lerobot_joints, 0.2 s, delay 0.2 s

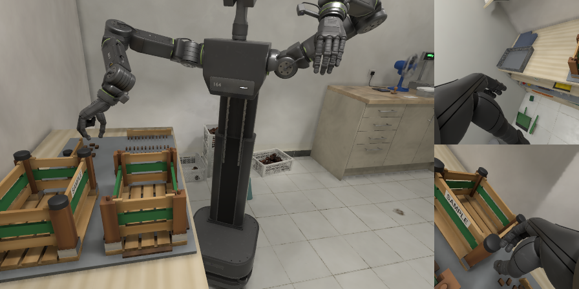R joints 113 52 -131 101 59 -68 103, 574 -342 233, 3 0 -100, 72 -70 2, 22, tips 13 22 105, 20 56 105, 6 56 105, -9 34 55, -18 32 50. L joints -12 128 33 108 108 -62 39, 491 287 500, 0 0 -100, -100 0 0, 81, tips 13 10 103, 18 -89 104, 3 -90 105, -11 -90 102, -24 -88 86. Torso joints 836. Base. Camera 1182 215 570, -88 -22 -42, -27 96 7
{"right_j1.pos": 113.4, "right_j2.pos": 52.1, "right_j3.pos": -130.8, "right_j4.pos": 100.7, "right_j5.pos": 59.2, "right_j6.pos": -67.8, "right_j7.pos": 102.6, "right_grip.pos": 27, "right_thumb_x.pos": 12.8, "right_thumb_y.pos": 21.9, "right_thumb_z.pos": 104.7, "right_index_x.pos": 19.6, "right_index_y.pos": 56.2, "right_index_z.pos": 105.3, "right_middle_x.pos": 5.5, "right_middle_y.pos": 56.3, "right_middle_z.pos": 105.4, "right_ring_x.pos": -8.7, "right_ring_y.pos": 33.9, "right_ring_z.pos": 54.9, "right_little_x.pos": -18.3, "right_little_y.pos": 32.4, "right_little_z.pos": 49.7, "left_j1.pos": -12.4, "left_j2.pos": 127.7, "left_j3.pos": 32.6, "left_j4.pos": 107.8, "left_j5.pos": 107.7, "left_j6.pos": -62.1, "left_j7.pos": 38.9, "left_grip.pos": 100, "left_thumb_x.pos": 12.6, "left_thumb_y.pos": 10.3, "left_thumb_z.pos": 103.3, "left_index_x.pos": 17.7, "left_index_y.pos": -89.0, "left_index_z.pos": 104.3, "left_middle_x.pos": 3.4, "left_middle_y.pos": -89.5, "left_middle_z.pos": 105.2, "left_ring_x.pos": -10.6, "left_ring_y.pos": -90.1, "left_ring_z.pos": 102.1, "left_little_x.pos": -23.7, "left_little_y.pos": -87.9, "left_little_z.pos": 85.7, "t1.pos": 836.2, "forward.pos": 0.0, "left.pos": 0.0, "turn_left.pos": 0.0}

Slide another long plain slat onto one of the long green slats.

{"right_j1.pos": 105.5, "right_j2.pos": 71.9, "right_j3.pos": -124.9, "right_j4.pos": 104.8, "right_j5.pos": 48.9, "right_j6.pos": -65.0, "right_j7.pos": 92.9, "right_grip.pos": 28, "right_thumb_x.pos": 12.9, "right_thumb_y.pos": 21.7, "right_thumb_z.pos": 104.6, "right_index_x.pos": 19.2, "right_index_y.pos": 56.5, "right_index_z.pos": 105.4, "right_middle_x.pos": 5.4, "right_middle_y.pos": 55.8, "right_middle_z.pos": 105.4, "right_ring_x.pos": -8.8, "right_ring_y.pos": 33.9, "right_ring_z.pos": 55.1, "right_little_x.pos": -17.6, "right_little_y.pos": 32.4, "right_little_z.pos": 48.9, "left_j1.pos": -12.4, "left_j2.pos": 127.8, "left_j3.pos": 32.6, "left_j4.pos": 107.7, "left_j5.pos": 107.7, "left_j6.pos": -62.1, "left_j7.pos": 38.9, "left_grip.pos": 100, "left_thumb_x.pos": 12.6, "left_thumb_y.pos": 10.3, "left_thumb_z.pos": 103.3, "left_index_x.pos": 17.7, "left_index_y.pos": -89.0, "left_index_z.pos": 104.3, "left_middle_x.pos": 3.4, "left_middle_y.pos": -89.5, "left_middle_z.pos": 105.2, "left_ring_x.pos": -10.6, "left_ring_y.pos": -90.1, "left_ring_z.pos": 102.1, "left_little_x.pos": -23.7, "left_little_y.pos": -87.9, "left_little_z.pos": 85.7, "t1.pos": 836.1, "forward.pos": 0.2, "left.pos": 0.1, "turn_left.pos": 0.0}
